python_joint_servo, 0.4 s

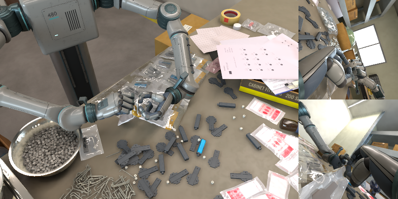R joints 88 38 71 90 -144 35 30, 580 81 881, 25 79 -57, 16 54 82, 0, tips 17 40 104, 20 51 102, 7 32 70, -8 29 64, -17 31 56. L joints 71 47 89 71 31 -69 15, 594 81 904, -39 -87 30, -85 47 24, 0, tips 18 -35 104, 19 -60 105, 7 -32 70, -8 -28 64, -17 -31 57. Torso joints 688. Camera 1129 -127 1562, -60 29 -74, 48 88 -5
right.servo_j([1.538, 0.662, 1.231, 1.569, -2.506, 0.615, 0.530])
right.gripper.move(0.000)
right.move_thumb(0.017, 0.040, 0.104)
right.move_index(0.020, 0.051, 0.102)
right.move_middle(0.007, 0.032, 0.070)
right.move_ring(-0.008, 0.029, 0.064)
right.move_little(-0.017, 0.031, 0.056)
left.servo_j([1.237, 0.827, 1.546, 1.235, 0.537, -1.196, 0.256])
left.gripper.move(0.000)
left.move_thumb(0.018, -0.035, 0.104)
left.move_index(0.019, -0.060, 0.105)
left.move_middle(0.007, -0.032, 0.070)
left.move_ring(-0.008, -0.028, 0.064)
left.move_little(-0.017, -0.031, 0.057)
torso.move(0.688)

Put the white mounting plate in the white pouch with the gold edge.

right.move_thumb(0.020, 0.053, 0.096)
right.move_index(0.023, 0.041, 0.094)
right.move_ring(-0.009, 0.029, 0.062)
right.move_little(-0.017, 0.031, 0.057)
left.servo_j([1.246, 0.823, 1.532, 1.226, 0.523, -1.201, 0.268])
left.gripper.move(0.001)
left.move_thumb(0.018, -0.039, 0.101)
left.move_index(0.020, -0.054, 0.101)
left.move_middle(0.007, -0.032, 0.071)
left.move_ring(-0.008, -0.029, 0.064)
left.move_little(-0.016, -0.031, 0.057)
